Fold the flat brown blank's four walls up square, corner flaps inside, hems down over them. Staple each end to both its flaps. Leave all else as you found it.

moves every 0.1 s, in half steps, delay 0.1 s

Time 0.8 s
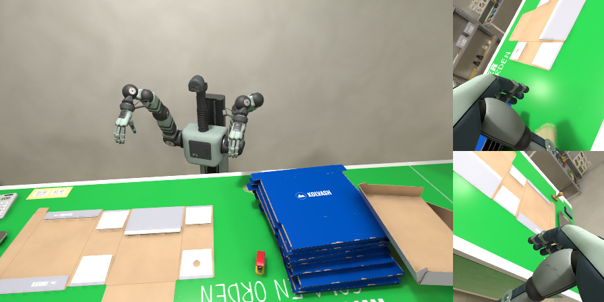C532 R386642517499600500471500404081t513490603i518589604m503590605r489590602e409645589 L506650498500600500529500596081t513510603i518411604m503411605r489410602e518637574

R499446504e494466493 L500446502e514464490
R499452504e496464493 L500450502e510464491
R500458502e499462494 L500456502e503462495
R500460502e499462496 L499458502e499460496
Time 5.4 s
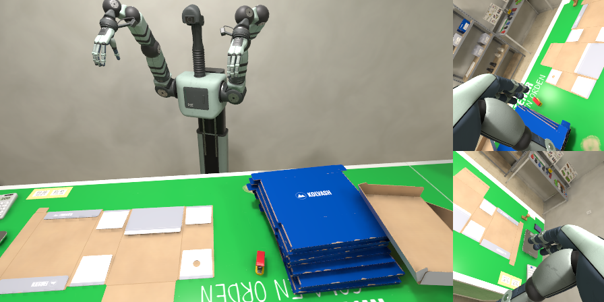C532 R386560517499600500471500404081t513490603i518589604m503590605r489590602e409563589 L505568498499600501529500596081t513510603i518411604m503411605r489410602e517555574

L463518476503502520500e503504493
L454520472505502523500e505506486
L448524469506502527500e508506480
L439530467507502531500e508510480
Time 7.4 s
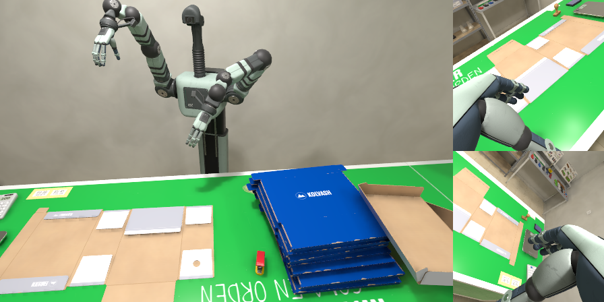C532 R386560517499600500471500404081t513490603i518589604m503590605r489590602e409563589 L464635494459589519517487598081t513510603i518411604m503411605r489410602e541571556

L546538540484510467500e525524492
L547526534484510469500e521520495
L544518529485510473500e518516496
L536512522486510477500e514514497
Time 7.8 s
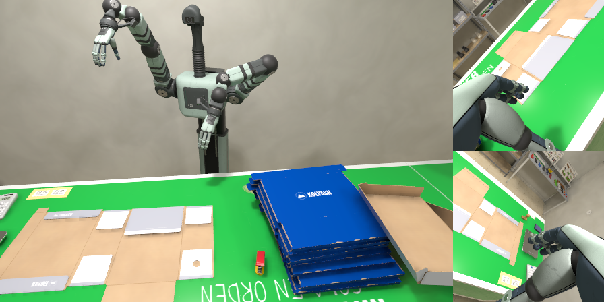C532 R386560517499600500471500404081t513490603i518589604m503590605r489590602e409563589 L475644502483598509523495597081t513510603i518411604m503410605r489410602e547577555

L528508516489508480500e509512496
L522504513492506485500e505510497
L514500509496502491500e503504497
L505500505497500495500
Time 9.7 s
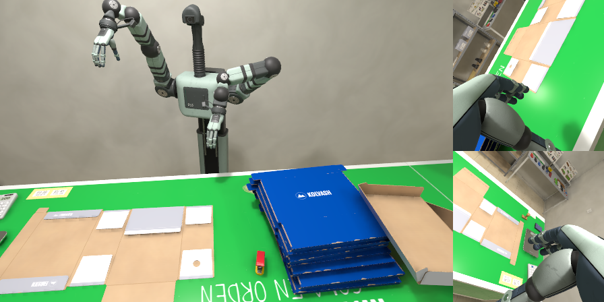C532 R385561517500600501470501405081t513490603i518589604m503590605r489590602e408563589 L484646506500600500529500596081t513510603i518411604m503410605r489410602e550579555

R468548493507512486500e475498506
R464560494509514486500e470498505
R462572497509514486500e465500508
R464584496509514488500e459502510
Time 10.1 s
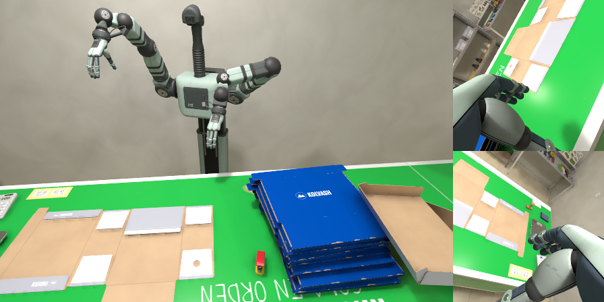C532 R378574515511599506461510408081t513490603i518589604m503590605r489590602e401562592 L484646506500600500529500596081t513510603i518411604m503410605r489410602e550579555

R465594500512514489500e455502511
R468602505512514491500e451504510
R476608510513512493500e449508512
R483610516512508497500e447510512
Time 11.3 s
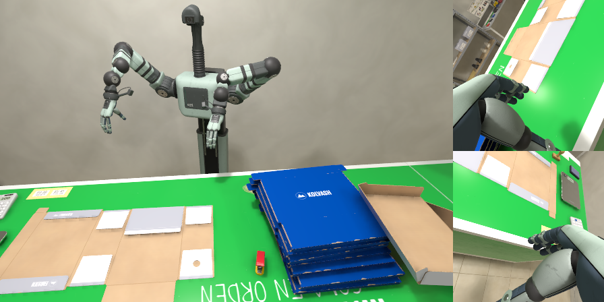C532 R375636527512597520457523413081t513490603i518589604m503590605r489590602e366570605 L483646506500600500529500596081t513510603i518411604m503410605r489410602e550579555

R524536531487486507500e461526519
R523526529487488507500e467524516
R520520526485488508500e471522515
R520514522485490506500e475520514
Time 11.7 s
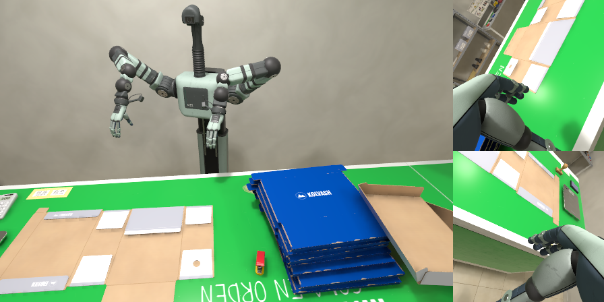C532 R379644532505599512464513408081t513490603i518589604m503590605r489590602e360575609 L483646506500600500529500596081t513510603i518411604m503411605r489410602e550579555

R517508519486492503500e480518513
R514504515490494502500e486514510
R509502510493496504500e491510504
R506500507
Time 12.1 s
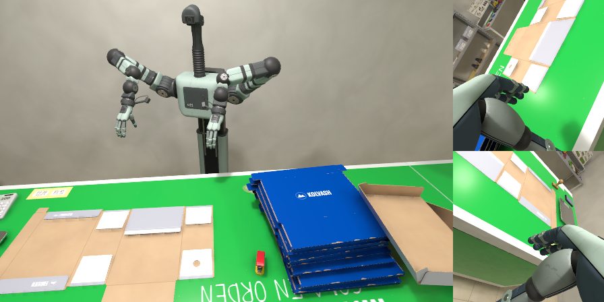C532 R382646536501600502470502405081t513490603i518589604m503590605r489590602e355578612 L483646506500600500529500596081t513510603i518411604m503410605r489410602e550579555

R503500503500498500500
hold
hold
hold
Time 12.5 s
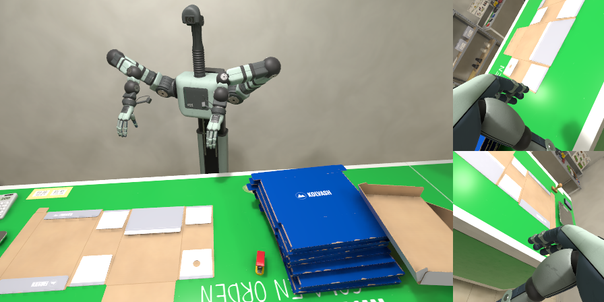C532 R383646536500600500471500404081t513490603i518589604m503590605r489590602e355579613 L483646506500600500529500596081t513510603i518411604m503410605r489410602e550579555

hold
hold
R501498504
hold
R501498504
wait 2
E500502
E499518
E496547
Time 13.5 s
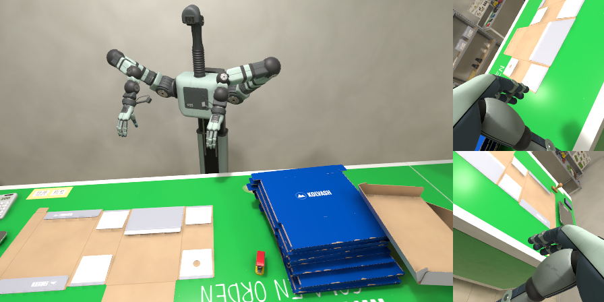C532 R383646536500600500471500404081t513490603i518589604m503590605r489590602e355579613 L483646506500600500529500596081t513510603i518411604m503410605r489410602e550579555

E493580
E491606
E491616
E491608
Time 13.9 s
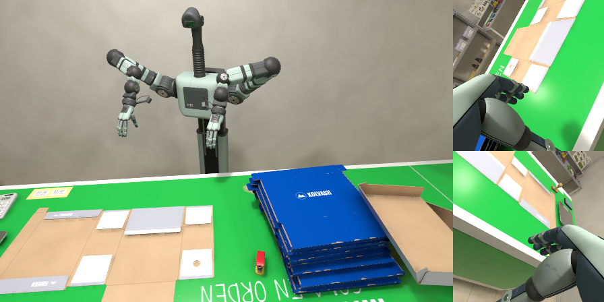C532 R383646536500600500471500404081t513490603i518589604m503590605r489590602e355579613 L483646506500600500529500596081t513510603i518411604m503410605r489410602e550579555

E493583
E496549
hold
hold
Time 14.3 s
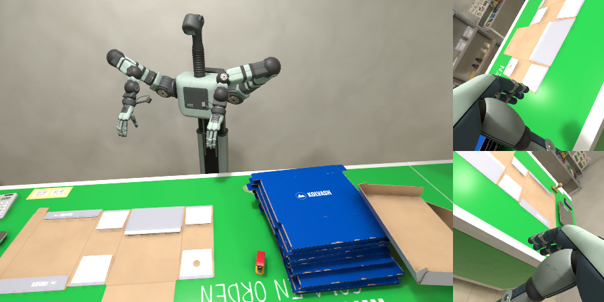C532 R383646536500600500471500404081t513490603i518589604m503590605r489590602e355579613 L483646506500600500529500596081t513510603i518411604m503411605r489410602e550579555

hold
hold
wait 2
B501499501
B506496505
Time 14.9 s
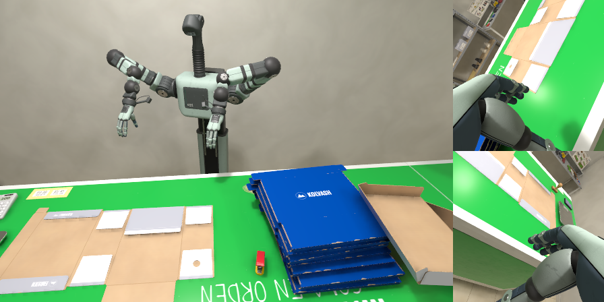C532 R383646536500600500471500404081t513490603i518589604m503590605r489590602e355579613 L483646506500600500529500596081t513510603i518411604m503410605r489410602e550579555

B515492512
B524486519
B533481525
B540477531
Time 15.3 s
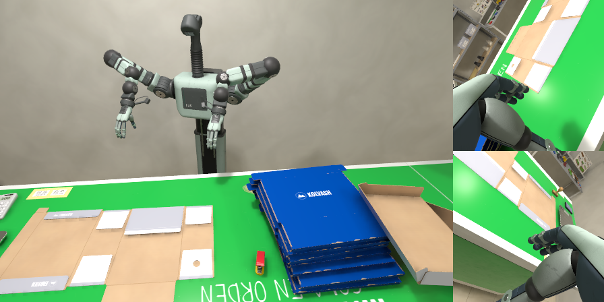C532 R382646530500600500475500403081t513490603i518589604m503590605r489590602e350579604 L484646503500600500525500597081t513510603i518411604m503411605r489410602e548579553

B546475536
B550473539
B552471541
B553471541
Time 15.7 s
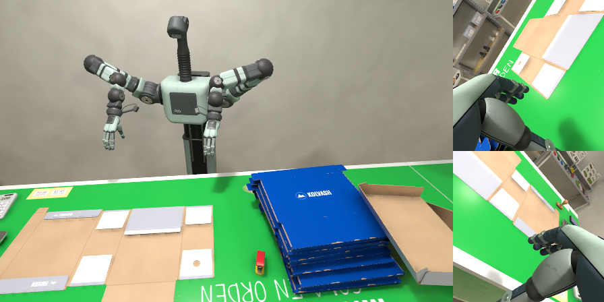C532 R377646504500600500485500401081t513490603i518589604m503590605r489590602e338579576 L480646488500600500515500599081t513510603i518411604m503410605r489410602e540579546

B552471541
B549473538
B545475535
B539478531
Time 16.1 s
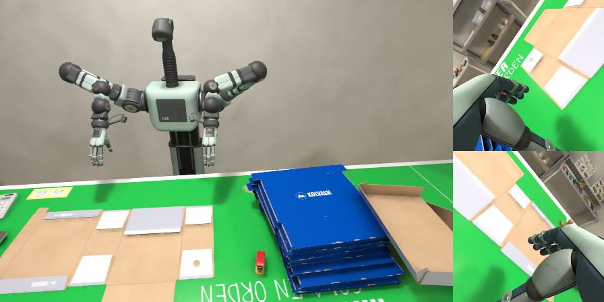C532 R375646472500600501499501400081t513490603i518589604m503590605r489590602e326579534 L480646470500600500501500600081t513510603i518411604m503410605r489410602e530579535

B531482525
B523487518
B514492511
hold
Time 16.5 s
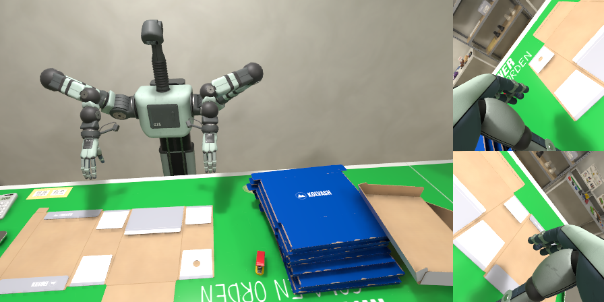C532 R376646455500600501506501400081t513490603i518589604m503590605r489590602e323579518 L481646461501600500494500600081t513510603i518411604m503410605r489410602e527579531

hold
hold
hold
hold
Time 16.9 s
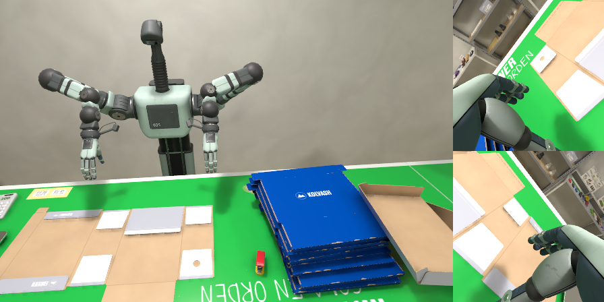C532 R377646456500600500506500400081t513490603i518589604m503590605r489590602e323579518 L481646462500600500494500600081t513510603i518411604m503410605r489410602e527579531

hold
hold
hold
R504502500500498500500
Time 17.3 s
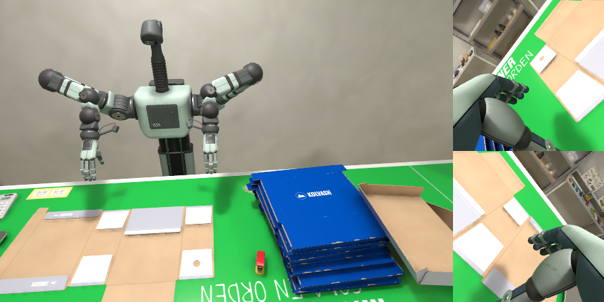C532 R376646455500600501506501400081t513490603i518589604m503590605r489590602e323579517 L481646461500600500494500600081t513510603i518411604m503410605r489410602e527579530

R520520473500492500500
R538540444500484500500 L500500500
R546550431500480500500
R549552429498478500500
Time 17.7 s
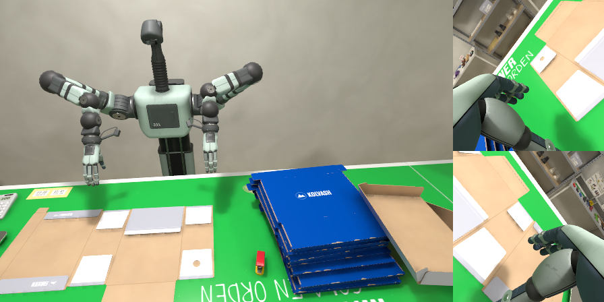C532 R381651449500600501512501401081t513490603i518589604m503590605r489590602e327580511 L481646462500600500494500600081t513510603i518411604m503411605r489410602e527579530

R548550433498478500500
R548548435498480498500
R548548435498480498500
R546548433498480500500
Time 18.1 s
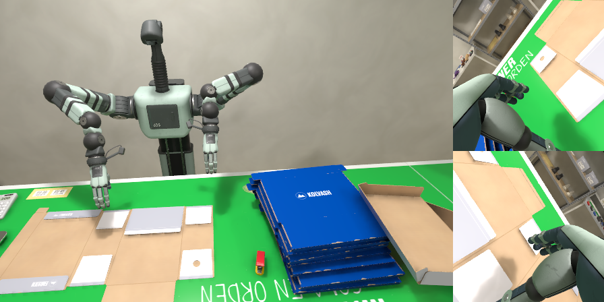C532 R391662433500600501528501404081t513490603i518589604m503590605r489590602e337587499 L481646461500600500494500600081t513510603i518411604m503410605r489410602e527579530

R546550433498480500500
R548550433498478498500e555558453
R548548433498478498500
R546548435498480498500
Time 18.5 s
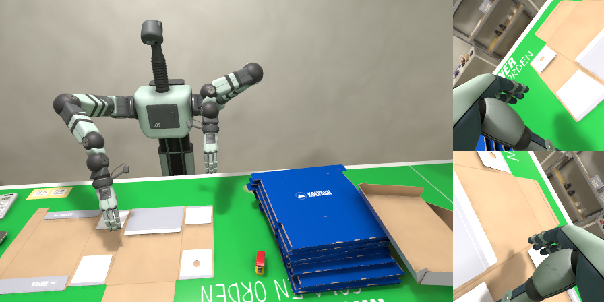C532 R402673418500600501543501410081t513490603i518589604m503590605r489590602e349597488 L481646461500600500494500600081t513510603i518411604m503410605r489410602e527579530

R546548435498480500500
R544548439498482500500
R526542464498488500500
R506532492
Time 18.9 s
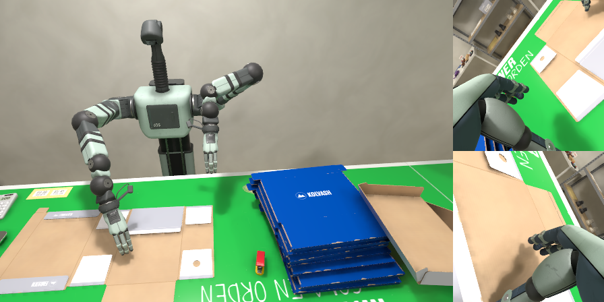C532 R412684402500600501556501417081t513490603i518589604m503590605r489590602e367612481 L481646461500600500494500600081t513510603i518411604m503411605r489410602e527579531

R498516504
hold
R496500504
hold
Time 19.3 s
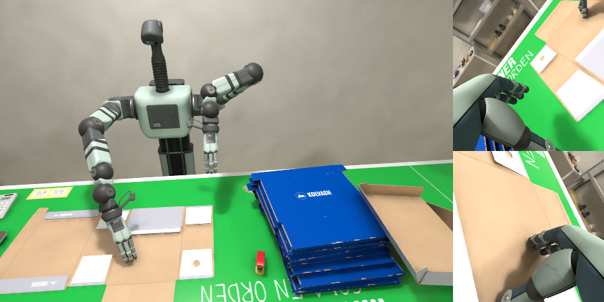C532 R414689401500600500558500418081t513490603i518589604m503590605r489590602e369616480 L481646462500600500494500600081t513510603i518411604m503411605r489410602e527579531

hold
hold
R498502502
R498506502
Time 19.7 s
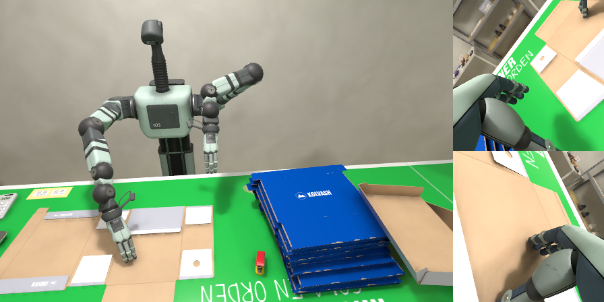C532 R414689401500600500558500418081t513490603i518589604m504590605r489590602e369616480 L481646461500600500494500600081t513510603i518411604m503410605r489410602e527579531

R498510504
R498512504
R498514504
R498514504
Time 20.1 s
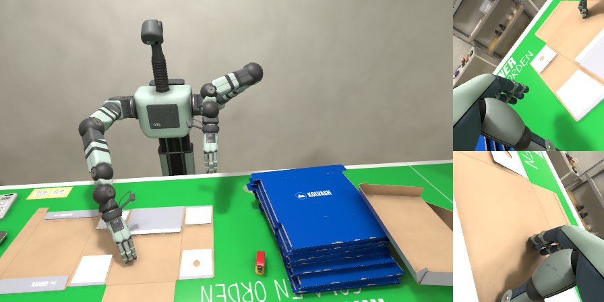C532 R414689401500600498558498418081t513490603i518589604m504589605r489590602e369616480 L481646462500600500494500600081t513510603i518411604m503410605r489410602e527579530

R498516504
Rm499502501
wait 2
Lt504498501i500498499
Rm499503501 Lt528480501i501489495m500493499r500498499
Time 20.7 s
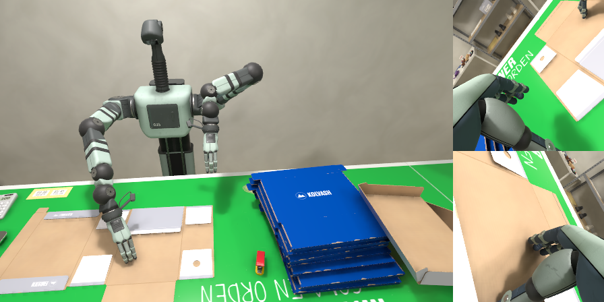C532 R414689400501600498558498418081t513489603i518589604m504588605r489590602e369617480 L481646462500600500494500600081t513510603i518411604m503410605r489410602e527579530

Lt548454491i503481490m500482495r499490496
Rm499504501 Lt544433474i504472480m500473490r497480490
Lt513426461i503480484m500474487r497477487
Lt488444467i502488488m500480486r497480485
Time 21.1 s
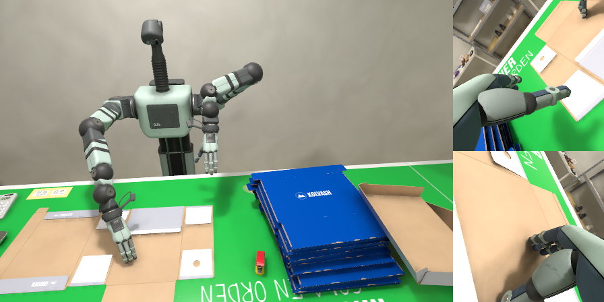C532 R414689400501600497558497418081t513489603i518589604m504588605r489590602e369617480 L481646462500600500494500600057t565457589i521388591m503387599r488395596e527579530

Rt500501500m499505500
Lt491489492m500494494r499494494
Lt493495498
Rm499506500 L495516484504500500500r500499499
